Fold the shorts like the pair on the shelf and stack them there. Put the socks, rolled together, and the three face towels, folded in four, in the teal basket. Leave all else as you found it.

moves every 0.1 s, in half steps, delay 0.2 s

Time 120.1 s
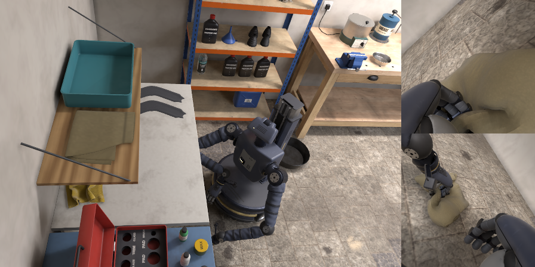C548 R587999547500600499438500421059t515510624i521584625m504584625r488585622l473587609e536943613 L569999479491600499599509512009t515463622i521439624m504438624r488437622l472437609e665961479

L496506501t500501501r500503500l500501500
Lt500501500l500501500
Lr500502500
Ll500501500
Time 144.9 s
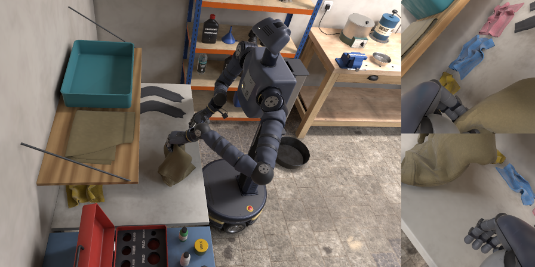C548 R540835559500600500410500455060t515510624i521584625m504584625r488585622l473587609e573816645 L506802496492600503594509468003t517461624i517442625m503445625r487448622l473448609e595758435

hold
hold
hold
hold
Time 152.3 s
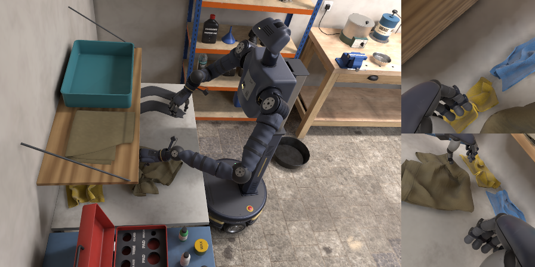C548 R510812568500600500425500434060t515510624i521584625m504584625r488585622l473587609e548803651 L466825487455589503589545494060t515491624i521416625m504416625r488415622l472414609e582785452

L541458466498506486500
L540460464497506484500
L542464464496508480500
L544466462498508476500
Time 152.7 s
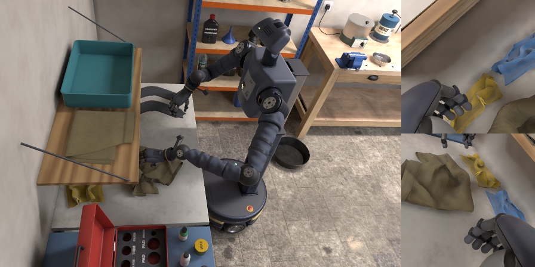C548 R510812568500600500425500434060t515510624i521584625m504584625r488585622l473587609e548803651 L474817480464593503593537490060t515491624i521416625m504416625r488415622l472413609e587772442

L547468459497508474500
L549470459497510470500
L549474459496512468500
L546478463496510468500
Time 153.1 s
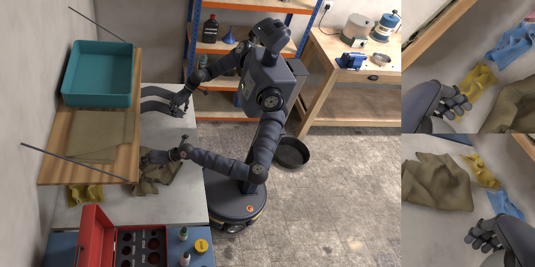C548 R510812568500600500425500434060t515510624i521584625m504584625r488585622l473587609e548803651 L485810472482598502597518483060t515491624i521416625m504416625r488415622l472413609e592760436

L534488474496508476500
L520492484498506486500
hold
L502498498500500498500
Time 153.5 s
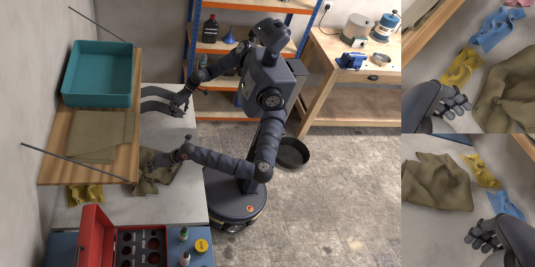C548 R510812568500600500425500434060t515510624i521584625m504584625r488585622l473587609e548803651 L493807465499600500597501477060t515491624i521416625m504416625r488415622l472413609e593755435

hold
hold
R503502493500502500500t500502500i500499500r500497500l500497500 L506504501t500498500i500501500r500502500l500502500
R509506484500506500500t500509500i500495500m500498500 L514510499t501491500i500505500m500502500
R519514468500512500500t500504500i500498500m500499500 L526518497t500496500i500502500m500501500r500502500l500502500
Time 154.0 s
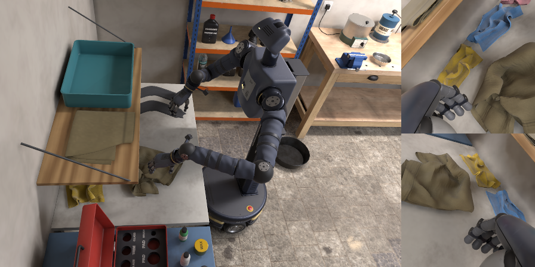C548 R510812567500600500425500434059t515510624i521584625m504584625r488585622l473586610e548804650 L494807465500600500597500477059t515490624i521416625m504416625r488415622l472414609e594755435

R526520453500516500500t501511499i500494500m500496500 L537526493t501489499i500506500m500504500
R529522446500518500500t500496500i500501500m500499500 L544530494500502500500t500503500i500499500m500501500
R531522446500518500500i500501500 L544530494m500501500
R529522448500518500500 L544528494
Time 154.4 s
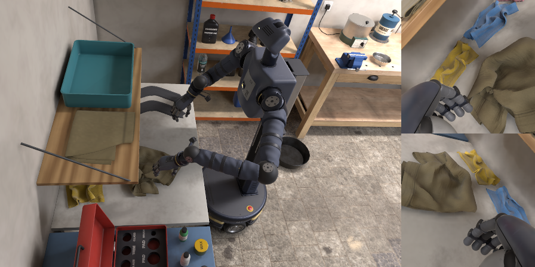C548 R514816559500600500418500443047t516518624i521579625m504581625r488583622l473584609e550808641 L501812464500600500597500476047t516482624i521421625m504419625r488417622l472416609e600754433

R529522448500518500500 L542528496
R529522448500520500500 L542530496500502498500
R529522448500520500500e514512445 L544530494
R529522448500518500500 L544530494
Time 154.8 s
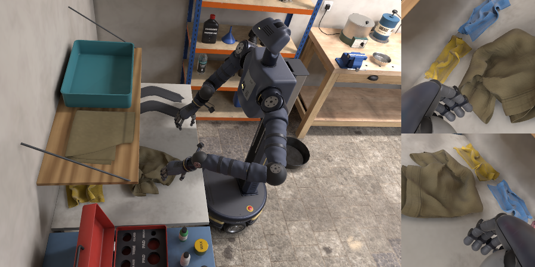C548 R521821547500600500411500455055t515512624i521582625m504582625r488583622l473584609e554812628 L510819463500600500597500476054t515488624i521419625m504418625r488417622l472416609e607753432

R529522448500518500500 L542528496502502500500
R529524448500518500500 L542528496
R528522450500518500500 L542528495
R522516462500514502500e510500464 L532522496
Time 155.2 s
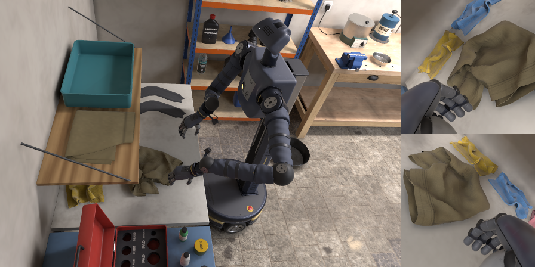C548 R527826536500600500405500468055t515512624i521582625m504582625r488583622l473584609e558814616 L520825462500600500597500474054t515488624i521418625m504418625r488417622l472416609e614750431

R512510476498508502500e496494480 L520514498
R503504491e495496493
R500502500500500498500e498498498
hold
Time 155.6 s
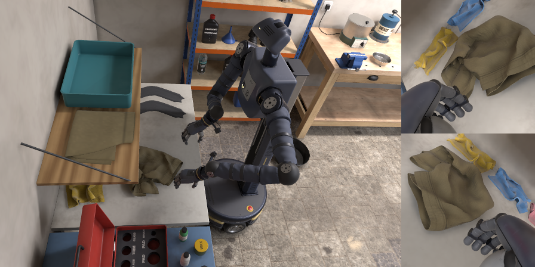C548 R530828530499600500403499474055t515512624i521582625m504582625r488583622l473584609e559813610 L524828462500600501597500474054t515488624i521418625m504418625r488417622l472416609e617749431

R500498500500500500500
R500498502 L500500500t500496500i500504500m500504500r500504500l500503500
R498498511500498500500 L495500505498502500500t500489500i500511500m500511500r500512500l500511500
R494498525500496500500 L486500515498504500500t500491500i500504500m500502500r500506500l500506500
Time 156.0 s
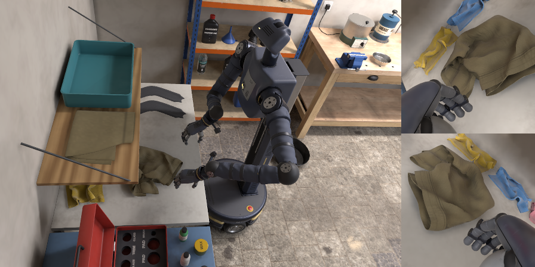C548 R530828530500600500403500474055t515512624i521582625m504582625r488583622l473584609e559813610 L524828462500600501597500474053t515487624i521419625m504419625r488418622l472416609e617749431

R488496549500494500500 L475500531500506502500t500499500i500502500m500502500r500502500l500501500
R486494568500490500500 L467500543500506502500t500497500i500504500m500504500r500504500l500503500
R485494576500488500500 L461502546500508502500t500492498i500507499m500505499e456524506
R485492574500488500500 L461502546500508500500t502477494i500513497m500507498r500504500e454520506
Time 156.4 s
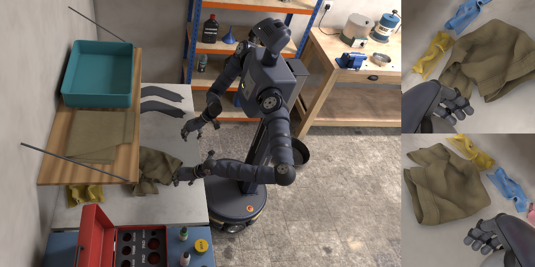C548 R528827539500600500405500470055t515512624i521582625m504582625r488583622l473584609e558814620 L520828467499600500596501471041t515481624i521425625m504425625r488425622l472422610e612753432

R486492568500490500500 L463502545500506500500t500499500i500501500m500501500
R487494563500490500500 L467506543500506502500t500493499i500505500m500503500
R488494559500490500500 L467506541498506502500t499511503i500495502m500499501
R488494557500490500500e494482566 L467506543498506502500
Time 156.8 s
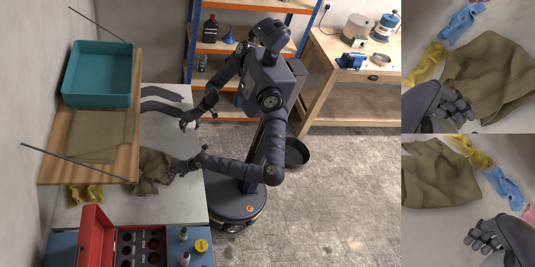C548 R525826554499600500407499462055t515512624i521582625m504582625r488583622l473584609e558813636 L512829477499600500594501466024t516470623i521433625m504430625r488429622l472427610e603757433

R489494553500492500500 L469506542500506500500
R488496549502492500500 L469508540
R489496543500492498500 L469512542500504500500
R491496540500492498500 L467516544500504502500
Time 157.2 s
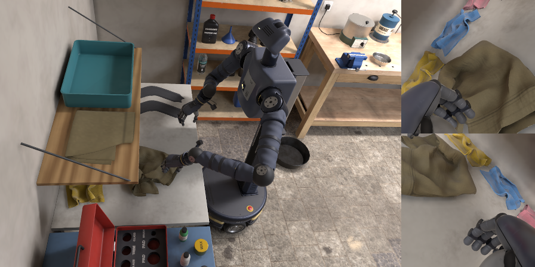C548 R522825566499600500410499456055t515512624i521582625m504582625r488583622l473584609e557809650 L505831486499600500593501462031t515476624i521430626m504429625r488429622l472427610e594763436

R491496540500492500500 L468524546
R493496538500492500500 L470530546500502500500
R494496534500494500500 L473534541500504500500
R493496528500494500500 L478536534
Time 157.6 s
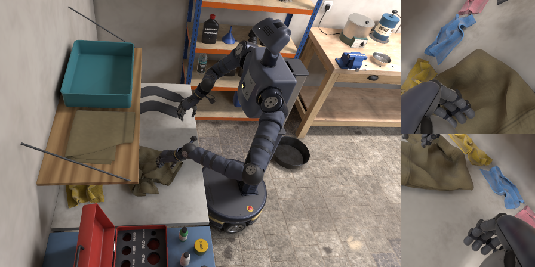C548 R521824574500600500413500451055t515512624i521582625m504582625r488583622l473584609e558805660 L498836495499600500592501460032t515476624i521430626m504429625r488429622l472427610e585769442

R496498523 L485534521
R497500519500496500500 L492530512
R499500516 L495526505
R499500514500498500500 L498524502
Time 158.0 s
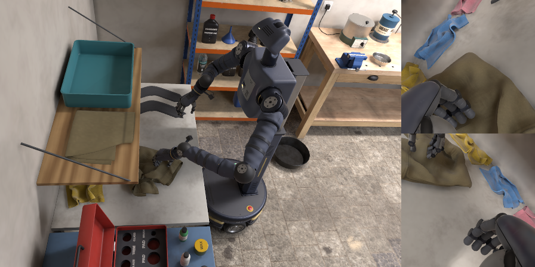C548 R519823579500600500415500447055t515512624i521582625m504582625r488583622l473584609e559801667 L494843500499600500591501459032t515476624i521430626m504429625r488429622l472427610e580774446

R499500508500498500500 L500518500
R499500504 L500512500
Le496496501
hold
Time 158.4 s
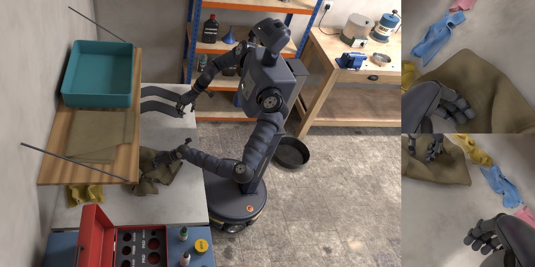C548 R519823581500600500416500446055t515512624i521582625m504582625r488583622l473584609e560800669 L494847501498600500591502459032t515476624i521430626m504429625r488429622l472427610e580776447

hold
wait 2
L500502500
L500504500
L500506500
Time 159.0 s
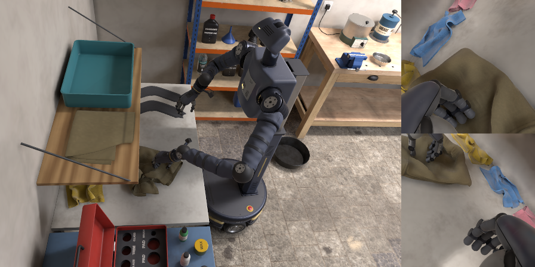C548 R519823582500600500416500446055t515512624i521582625m504582625r488583622l473584609e560800669 L494847501498600500591502459032t515476624i521430626m504429625r488429622l472427610e580775447

L500506500
L500506500
L500506500
L500508500
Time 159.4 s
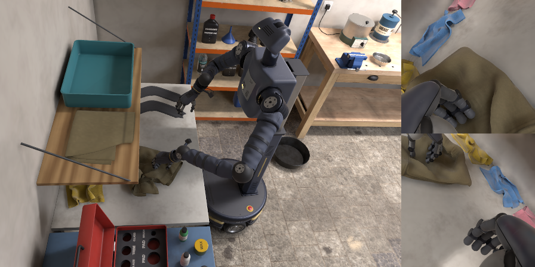C548 R519823582500600500416500446055t515512624i521582625m504582625r488583622l473584609e560800669 L494848501498600500591502459032t515476624i521430626m504429625r488429622l472427610e579776448

L500508500
L500506500
L500506500
hold
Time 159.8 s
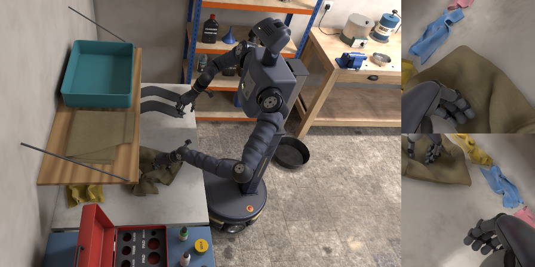C548 R519823582500600500416500446055t515512624i521582625m504582625r488583622l473584609e560800669 L494850501498600500591502459032t515477624i521430626m504429625r488429622l472427610e579777448

hold
R500500500
hold
L502504500i500500499
L504504501
L509504504500498498500m500501501r499500500
L519504507500494498500
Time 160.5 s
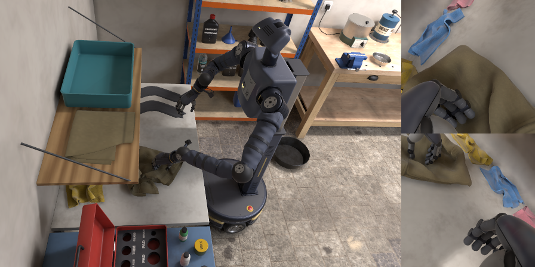C548 R519823582500600500416500446055t515512624i521582625m504582625r488583622l473584609e560800669 L494850501498600500591502459032t515477624i521430625m504429625r488429622l472427610e580777448

L528506509500490500500t500500501
L532506510500488500500
L534504510500488498500i501500501
L534506510500488498500t500503500r501500500
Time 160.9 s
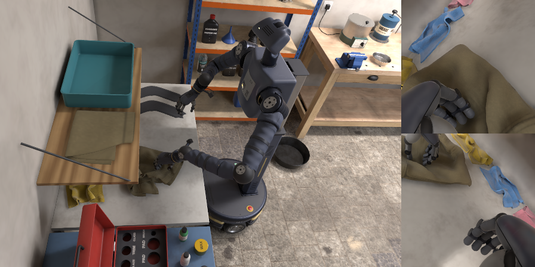C548 R519823582500600500416500446055t515512624i521582625m504582625r488583622l473584609e560800669 L497850502498600500593502463030t514475624i521430625m504430626r487429622l472427610e583779448

L533506512500488500500t501504500
L533506512500488500500t501505500m500500499
L535506512500488498500i499500500
L534506510500488498500t502505501
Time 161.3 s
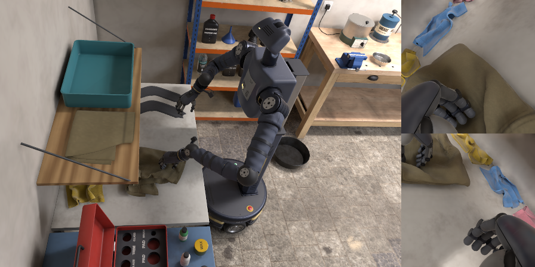C548 R519823582500600500416500446055t515512624i521582625m504582625r488583622l473584609e560800669 L504850505498600500596502472029t514474624i522429626m504430626r488429622l472427610e588781447

L534506510502490498500t502505501
L532508510502488500500t502506501
L534508510500488500500
L535508512500488498500m500499500
